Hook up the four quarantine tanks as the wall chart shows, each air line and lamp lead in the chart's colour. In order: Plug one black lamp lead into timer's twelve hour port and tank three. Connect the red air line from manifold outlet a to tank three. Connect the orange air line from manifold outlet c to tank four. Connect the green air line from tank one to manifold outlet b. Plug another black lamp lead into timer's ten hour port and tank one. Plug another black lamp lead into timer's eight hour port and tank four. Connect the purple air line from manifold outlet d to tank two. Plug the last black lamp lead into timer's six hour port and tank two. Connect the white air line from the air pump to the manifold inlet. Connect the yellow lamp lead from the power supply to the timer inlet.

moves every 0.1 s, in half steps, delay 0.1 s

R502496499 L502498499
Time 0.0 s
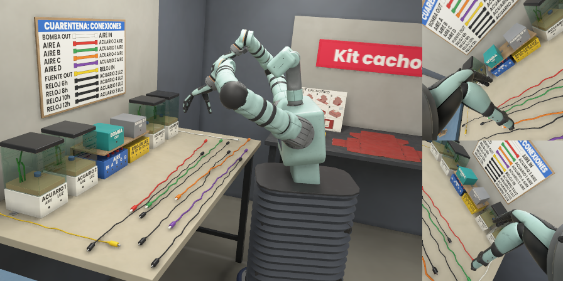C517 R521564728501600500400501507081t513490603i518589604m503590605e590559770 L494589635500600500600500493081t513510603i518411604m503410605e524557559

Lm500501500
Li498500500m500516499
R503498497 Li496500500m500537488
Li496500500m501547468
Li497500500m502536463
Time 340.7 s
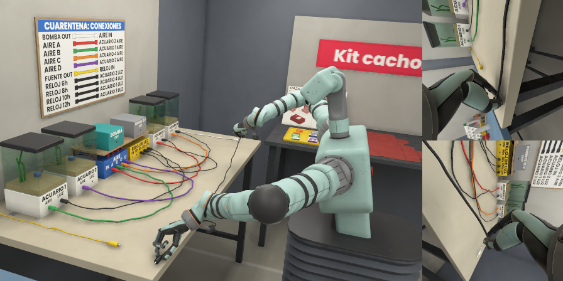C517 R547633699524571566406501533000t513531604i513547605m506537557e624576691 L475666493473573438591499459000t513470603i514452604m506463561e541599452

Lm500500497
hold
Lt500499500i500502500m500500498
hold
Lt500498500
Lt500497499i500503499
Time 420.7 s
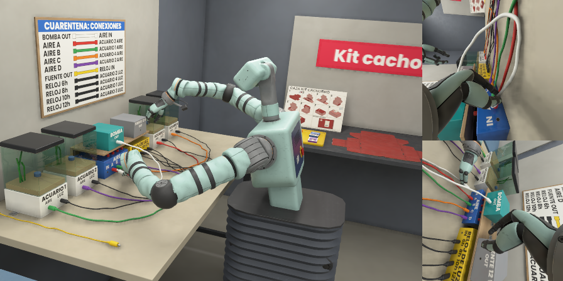C517 R442615677473588539419501441009t513524605i513554605m506537562e530584719 L420659625443572539463520409000t513468605i516453606m506463553e475632526

R504496501500502500500 L489498501499500502500
L496498501
hold
hold
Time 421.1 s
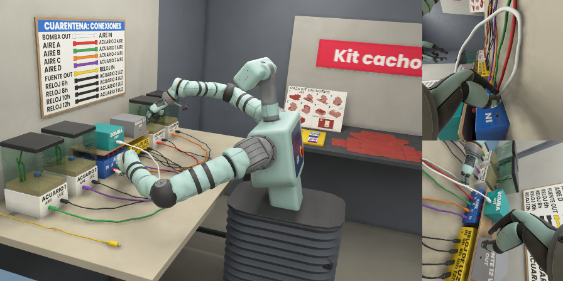C517 R442615677473588539418501442009t513524605i513554605m506537562e531584719 L419660626442572539463520409000t513468605i516453606m506463553e474632528

hold
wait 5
L495500497
L485506494
L479508494
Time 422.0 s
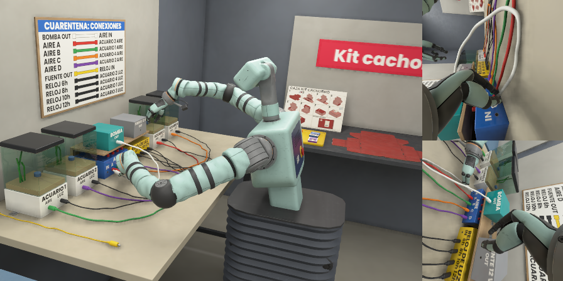C517 R442615677473588539418501442009t513524605i513554605m506537562e530584719 L417661625442572539463520409000t513468605i516453606m506463553e474633528

L478506496
L484500500
L491496502
L497496505
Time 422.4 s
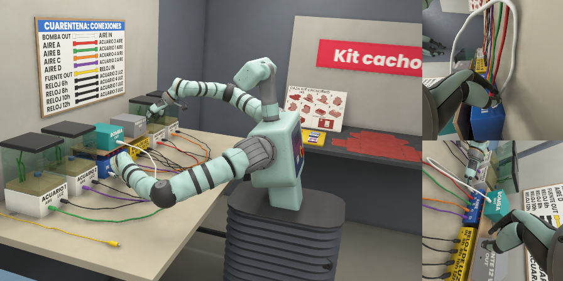C517 R442615677473588539418501442009t513524605i513554605m506537562e530584719 L412662625442572539463520409000t513468605i516453606m506463553e474634531

L498494506500498500500t501486495i500513494
L500492506497492495500t501491497i499509497
L502492507496484493500t501492497i500508497
L504492509496482493500m500500501
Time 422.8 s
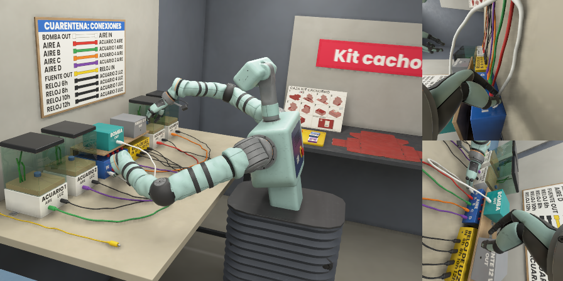C517 R442615677473588539418501442009t513524605i513554605m506537562e530584719 L412661626442574534469519407000t512469605i514453606m506463553e473631532

L504490509496482491500t502490497i501509497
L502490509496482491500i501510497
L500492508496482493500t502489497
L498494506497488495500t502487496i502512496m500500499
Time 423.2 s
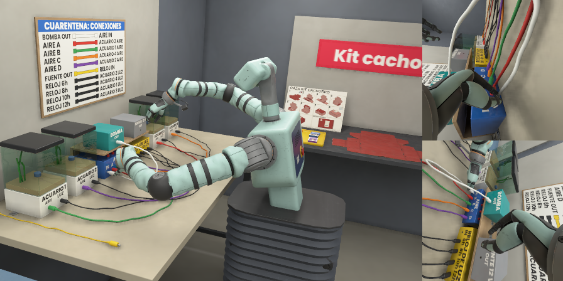C517 R443615677473588539418501442009t513524605i513554605m506537562e530584719 L412660628443579524483518403000t512469605i514454606m506462554e471628534

L497496503t502486495i502513495
Lt502484494i502514494
Lt502483494i501515494
L498498499
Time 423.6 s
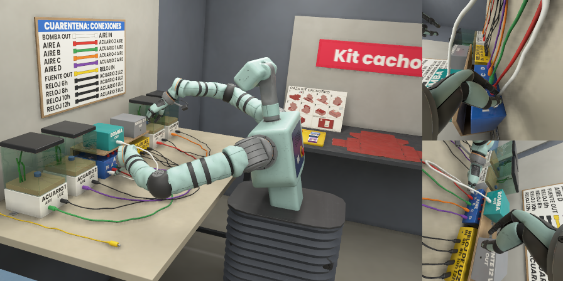C517 R443615677473588539418501442009t513524605i513554605m506537562e530584719 L412660628444579523485518403000t513469605i515454606m506463553e470627534

hold
hold
hold
L501498498t503482493i503516493
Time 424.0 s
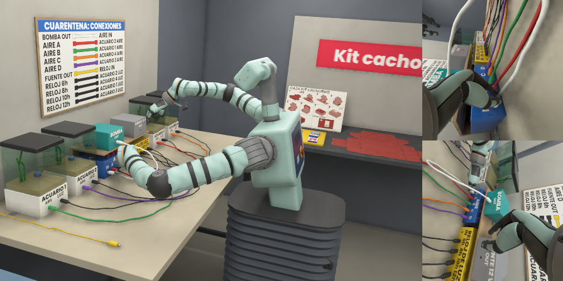C517 R443615677473588539418501442009t513524605i513554605m506537562e530584719 L412660628444579523485518403000t512469605i514454606m506463553e470627534

L499500496
hold
L498498499
L496496501
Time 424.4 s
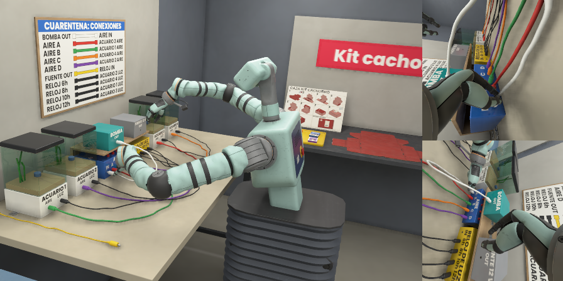C517 R442615677473588539418501442009t513524605i513554605m506537562e530584719 L411661628444579523485518403000t512469605i514454606m506463553e470627534

L494496500
L492498500
L490500499
L487500501
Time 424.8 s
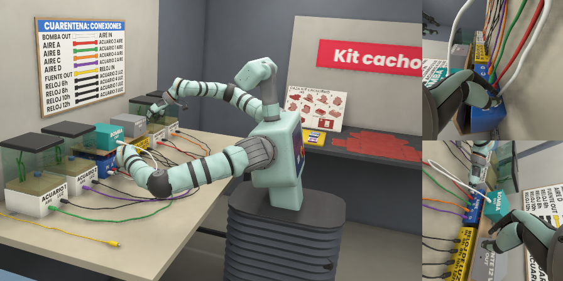C517 R443615677473588539418501442009t513524605i513554605m506537562e530584719 L411660628444580523485518403000t512469605i515454606m506463553e470627535

L487500501
R498500499 L485500502
L483500502
L487500503
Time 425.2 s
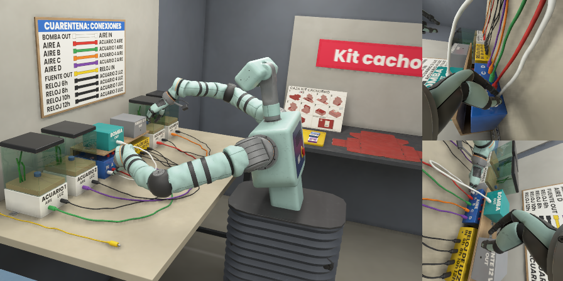C517 R443615677473588539418501442009t513524605i513554605m506537562e530585718 L410660629444580523485518403000t512469605i515455606m506463553e470627536

L485498500
hold
hold
hold
R503500505t500495500i500505500 L492498498499500502500t502483494i501513494m500500501
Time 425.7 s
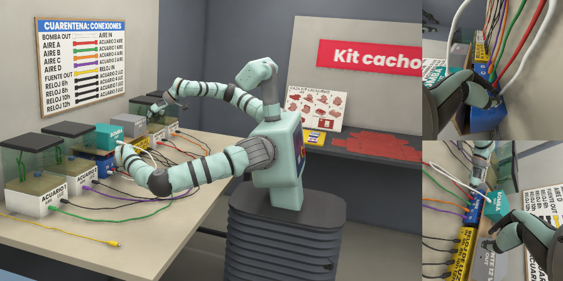C517 R443615677473588539418501442009t513524605i513554605m506537562e530585718 L410660629444580523485518403000t512470605i515455605m506463553e470627537

R508498510 L497498495t501492497i500504498m500501504
R515498521498502499500 L502498494t501502499i499495500m500500505
R527498530498504499500 L506496493t501501500i499497500m500501507
R539498541498506499500 L510488494t500507500i498492500m499500506
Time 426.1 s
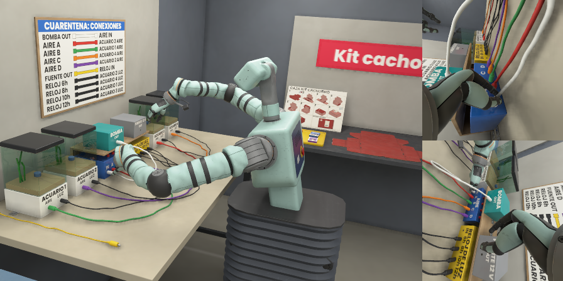C517 R445615681474588538418500443016t513519605i513559605m505537562e535585722 L410660628444580523485517403000t512470604i515452606m506463557e470627535

R546498552498506499500 L511474490500500500500t500511500i498487499
R550500559499508498500 L510456480497502497500i498489499
R550502561499508498500 L507442465494506492500i499494500m500500501
R550504561499508498500 L496444439490510489500i500499500
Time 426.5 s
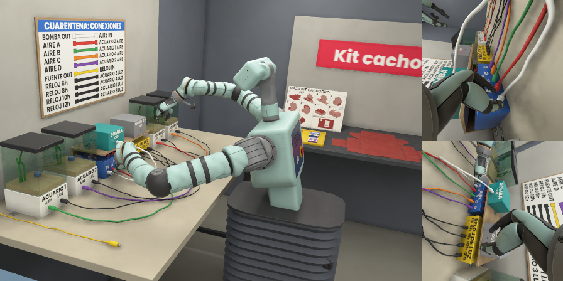C517 R455616693476589539415500447017t513519605i513559605m505537562e547585730 L411654625445581522484516403015t513479604i512440605m505463562e470622531

R548508560497508497500 L483454417489514487500i500501500
R543510555498508499500 L475468406487516486500
R540510550498506499500 L470482403485516486500
R536510545499506498500 L469494407485514486500
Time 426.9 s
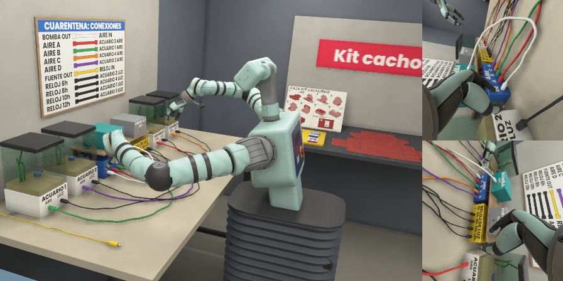C517 R465618705478590538412499452017t513519605i513559605m505537562e561585735 L407646607455587520475509403017t513481604i513440605m505464562e470615525

R533512538499506498500 L473502416487514488500
R529512532 L476508427488512491500
R524510527498504499500 L481512439490510491500
R517508521 L486512453491506494500
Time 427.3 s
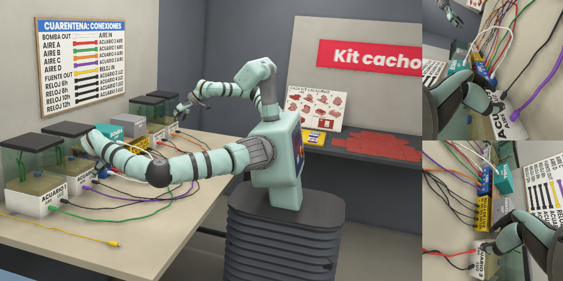C517 R472621714480590538411499455017t513519605i513559605m505537562e569585736 L401647589465592515467503406017t513481604i513440605m505464562e469614527

R514506516 L489510464493504496500
R510504509501502498500 L494506476495504497500
R507502504 L498502485
R504498501500500500500 L500500494
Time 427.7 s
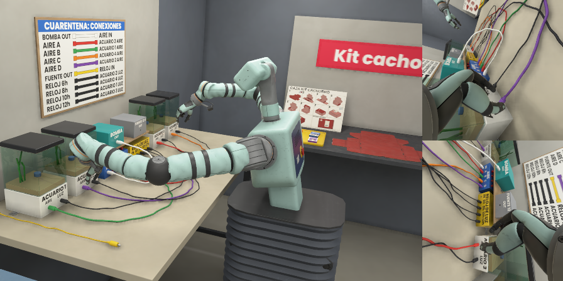C517 R474623717482591538410500457017t513519605i513559605m505537562e572585736 L399650582469594513463500407017t513481604i513440605m505464562e469613529

L502498499
hold
hold
B498502500
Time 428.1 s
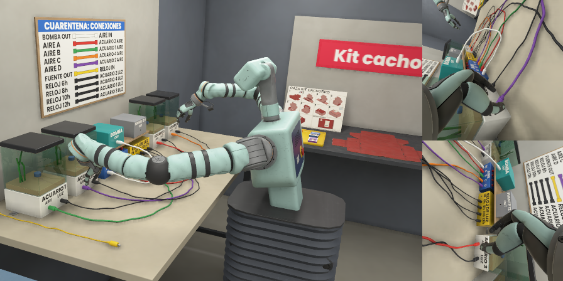C517 R474623717482591538410500457017t513519605i513559605m505537562e572585736 L399650582469594512463500407017t513481604i513440605m505464562e469613529

B493507500
B486514500
R506492491 B478521500
B470528500
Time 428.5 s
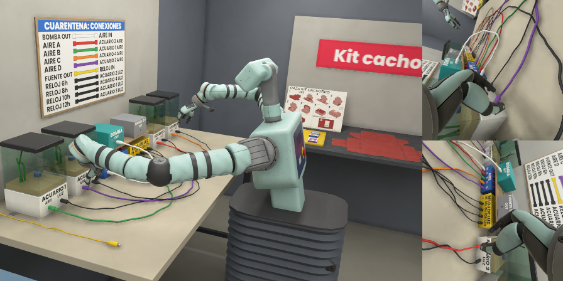C517 R478624711482591537410500457017t513519605i513559605m505537562e576585729 L402650575469594512463500407017t513481604i513440605m505464562e473613521

B464534500
B460539500
B457542500
B454544500
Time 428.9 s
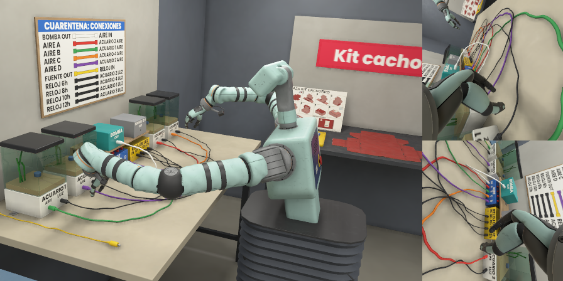C517 R489623688482591538410500457017t513519605i513559605m505537562e587585707 L413650553469594512463500407017t513481604i513440605m505464562e483613500

B452545500
B453545500
B454544500
B457541500
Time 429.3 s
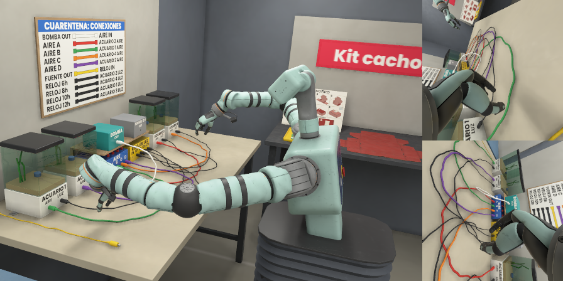C517 R502623662481591538410500457017t513519605i513559605m505537562e600585682 L426650527469594513463500407017t513481604i513440605m505464562e496613474

B462537500
B467532500
B473526500
B480520500
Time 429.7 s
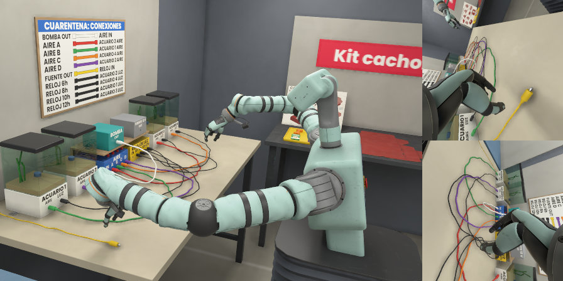C517 R511623643482591538410500457017t513519605i513559605m505537562e608585663 L436650508469594513463500407017t513481604i513440605m505464562e505613456

B487512500
B494505500
hold
hold
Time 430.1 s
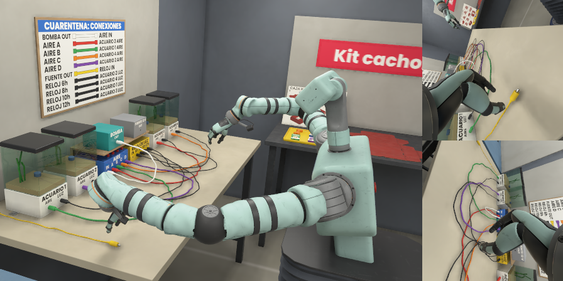C517 R513623639482591538410500457017t513519605i513559605m505537562e611585659 L438650504469594512463500407017t513481604i513440605m505464562e507613452

hold
hold
hold
hold
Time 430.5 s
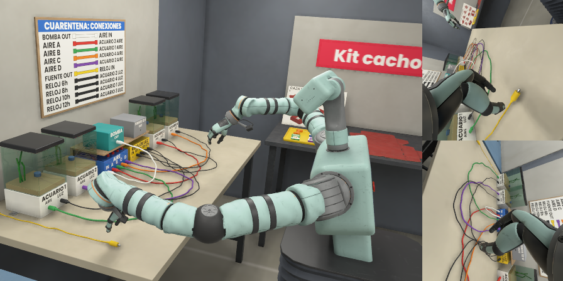C517 R513623639482591538410500457017t513519605i513559605m505537562e611585659 L438650504469594512463500407017t513481604i513440605m505464562e508613451

hold
hold
hold
hold
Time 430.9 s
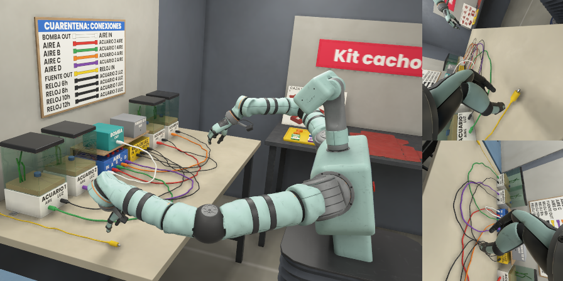C517 R513623640482591538410500457017t513519605i513559605m505537562e611585659 L438650504469594512463500407017t513481604i513440605m505464562e507613451

hold
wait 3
L504506499
L506516502
L506526502500498500500
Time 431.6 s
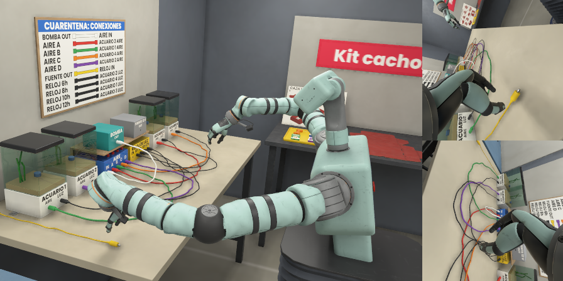C517 R513623640482591538410500457017t513519605i513559605m505537562e611585659 L438652504469594512463500407017t513481604i513440605m505464562e508614451

L506532502
L506534502499498502500
L504530499
L504526499502498501500
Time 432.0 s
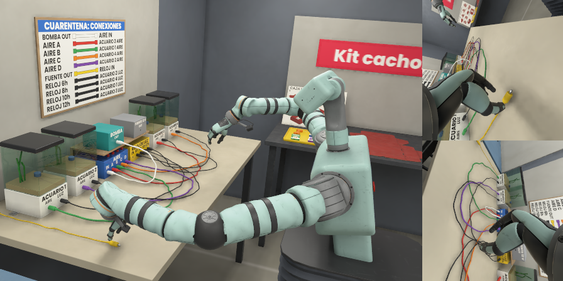C517 R513623640482591538410500457017t513519605i513559605m505537562e611585659 L438658505468594512464500407017t513481604i513440605m505464562e508617451

L504520501
L504516499
L502512499t500498500i500502500
L502506501t500497500
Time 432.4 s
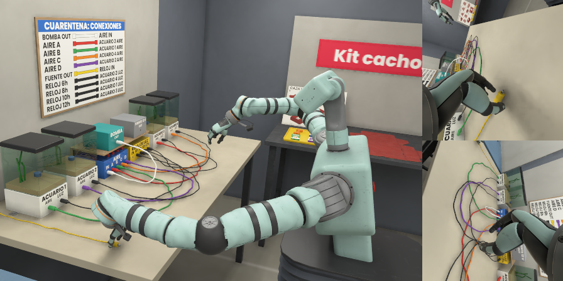C517 R513623640482591538410500457017t513519605i513559605m505537562e611585659 L439664505468594512465500406017t513481604i513440605m505464562e509621451

L502502499t501488498i502511498m500500498
Lt500499500i500501500m500500501
Lt501490498i501509498m500500499
Lt501487496i501513496m500500497
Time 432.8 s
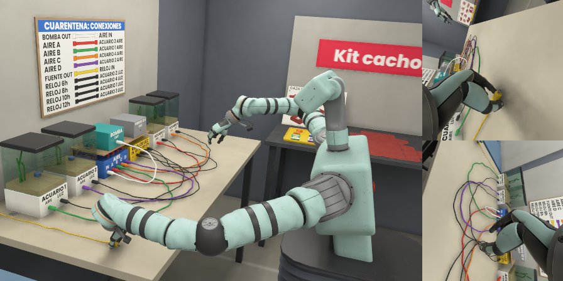C517 R513623640482591538410500457017t513519605i513559605m505537562e611585659 L439665505468594512465500406008t513475604i514445604m505464562e509621451

Lt502479492i503520492m500500497
Lt502488496i502511496m500500497
Li502511497m500500497
Lt501488496
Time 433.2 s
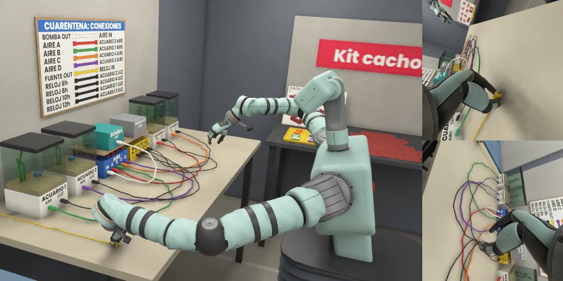C517 R513623640482591538410500457017t513519605i513559605m505537562e611585659 L439665505468594512465500406002t513471603i514449604m505464558e509621451

Lt501487496i501513496m500500497
Lt502485495i502514495
Li502515494m500500498
L504494501t502483494i503516494m500500498
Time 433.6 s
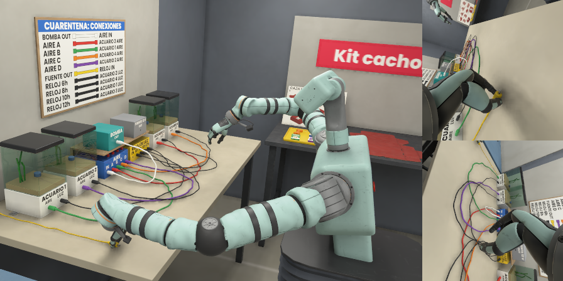C517 R513623640482591538410500457017t513519605i513559605m505537562e611585659 L439665505468594512465500406002t513471603i514449604m505463555e509621451

L504484499i503517493m500499498
L511466497t502482494i503518493
L521444497t502482493i501519492
L535428493500498500500t503481492i500520491
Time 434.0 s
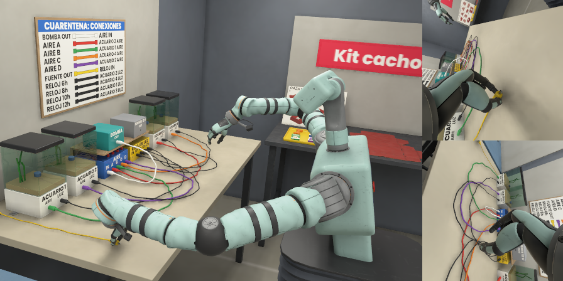C517 R513623640482591538410500457017t513519605i513559605m505537562e611585659 L440660505468594512465500406002t512470604i516449605m505463553e510618447

L548420490500496500500t505478490i502522489
L559414489500494500500t505475488i504525487e521454444
L565414488501488498500e528448441
L572418488501482498500t506475488e534448443
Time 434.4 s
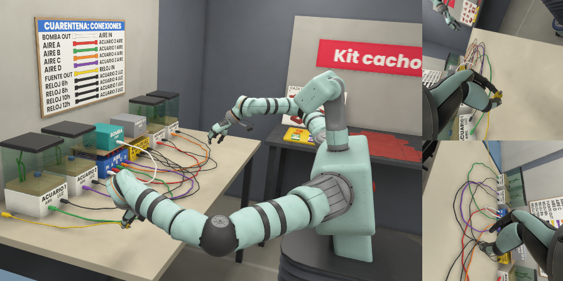C517 R513623640482591538410500457017t513519605i513559605m505537562e611585659 L451643503466594510470499405001t511470603i514450605m505462553e516608433

L573420489501480498500
L573420489501480496500
L573422489501478496500
L575422491502478499500
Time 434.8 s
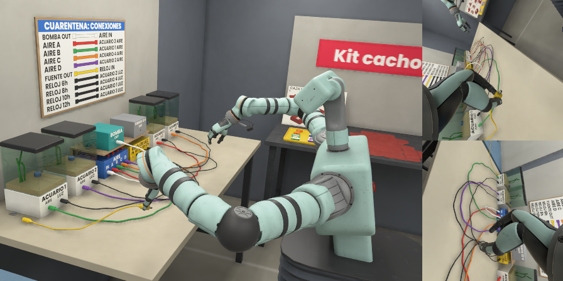C517 R513623640482591538410500457017t513519605i513559605m505537562e611585659 L466626500466594505485499401002t513470604i513450604m505463553e525596422

L578424496502478499500
L581426501501478498500
L580426509501478498500
L579432521501478498500
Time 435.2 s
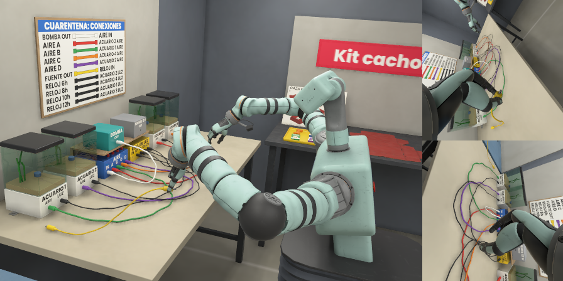C517 R513623640482591538410500457017t513519605i513559605m505537562e611585659 L483610500465594499502500400002t513470604i513450604m505463553e534585417

L579440536501478498500
L577450552501478498500
L569466568500478500500
L558484584500478500500
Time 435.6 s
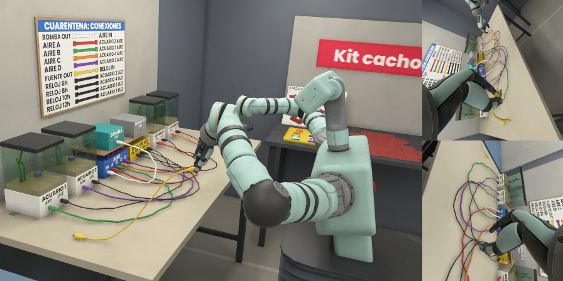C517 R513623640482591538410500457017t513519605i513559605m505537562e611585659 L500598509466594493520500402002t514470604i513450604m505463553e528581423

L547502593502478499500
L537516595502478499500
L529528595502478501500
L520538594502478501500
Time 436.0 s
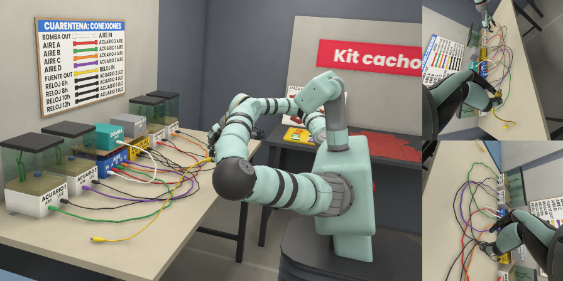C517 R513623640482591538410500457017t513519605i513559605m505537562e611585659 L509600529468594487536499407002t514470604i513450604m505463553e514575446

L514546593502478501500
L509552589502478501500
L504556586502476501500
L501558583502476499500
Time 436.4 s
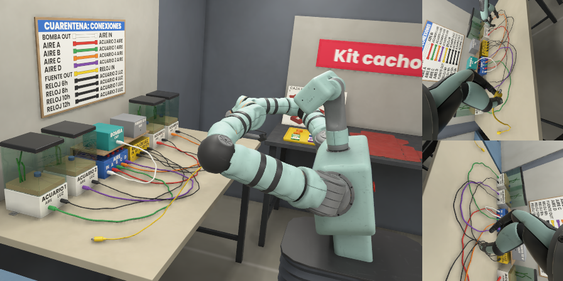C517 R513623640482591538410500457017t513519605i513559605m505537562e611585659 L512611550470594481552499414002t514470604i513450604m505463553e508573472

L499560582502478499500t502475488
L497562582502478501500
L495564581504478501500
L493566579504478501500
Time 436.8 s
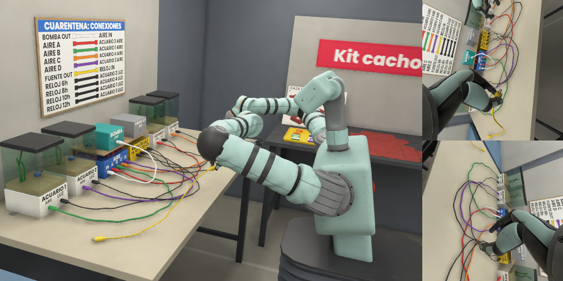C517 R513623640482591538410500457017t513519605i513559605m505537562e611585659 L512625569474594476566499425002t514470604i513450604m505463553e509577495

L492566577502478501500e517552590
L492566575502480499500
L491568572502482499500
L493566566502484501500
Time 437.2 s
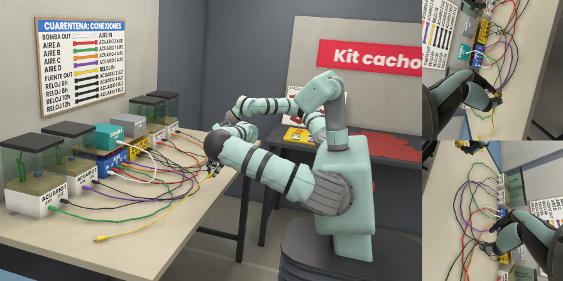C517 R513623640482591538410500457017t513519605i513559605m505537562e611585659 L510640586478594472577499437002t513470604i513450604m505463553e515587515

L495562559504488501500
L495556550504494499500
L495552542502498499500
L495546534
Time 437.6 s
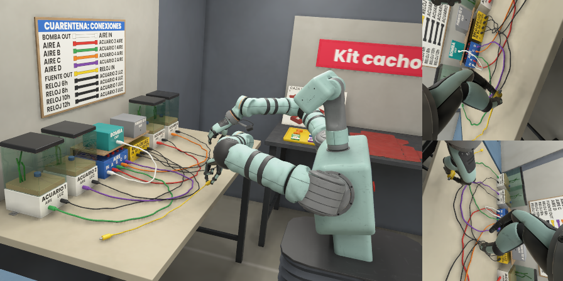C517 R513623640482591538410500457017t513519605i513559605m505537562e611585659 L509653599480594471582499443002t513470604i513450604m505463553e523598527

L498542524
L498536516
L497528510
L499520504
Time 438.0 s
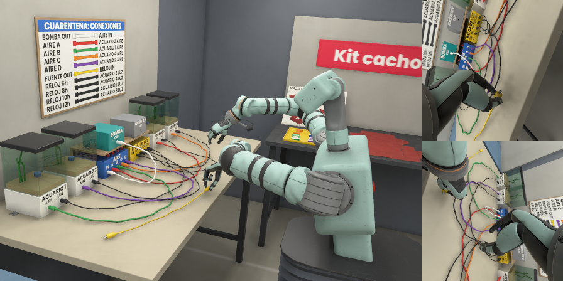C517 R513623640482591538410500457017t513519605i513559605m505537562e611585659 L509662605480594471582499443002t513470604i513450604m505463553e528604532

L500514500
L501508498502500501500
hold
L501498496
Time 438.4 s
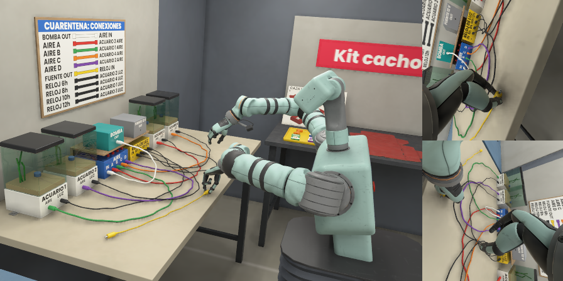C517 R513623640482591538410500457017t513519605i513559605m505537562e611585659 L508665606480594472582500443002t513470604i513450604m505463553e528606532

hold
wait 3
L502498494
L500498494
hold
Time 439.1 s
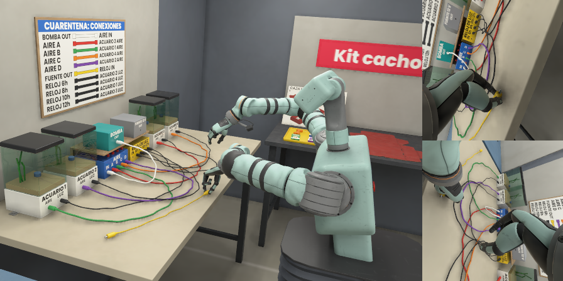C517 R513623640482591538410500457017t513519605i513559605m505537562e611585659 L508665606480594472582500443002t513470604i513450604m505463553e528606531

Lt502475488
hold
Rt500504500i500499500 Lt501478490i504523489
Rt500505500i500495500 Lt501490496i502511496
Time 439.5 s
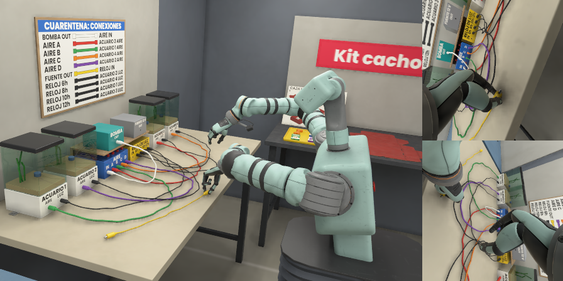C517 R513623640482591538410500457016t513520605i513559605m505537562e611585659 L508665606480594472582500443002t513470604i514450604m505463553e528606531

Lt501500500i499500500
Rt500503499i500499500 Lt500501500i499499500
Rt500508498i500495499m500500499 Lt501501500i500498500
Rt500501500i500499500m499500500 Lt500501500i500498500
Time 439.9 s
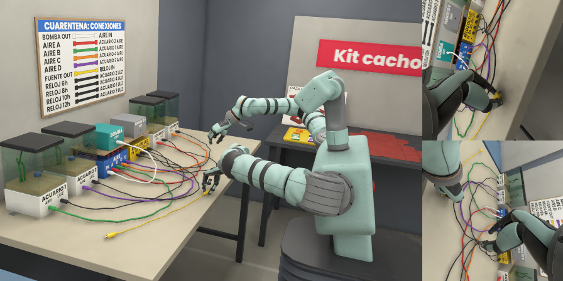C517 R513623640482591538410500457008t513525604i513555605m505537562e611585659 L508665606480594472582500443005t513473604i513447605m505463553e528606531

Lt500503500i500497500
Lt500513500i500489500m500500502
Lt500515500i500488500m500501506
Rt500499500 Lt500511500i500492500m500502506
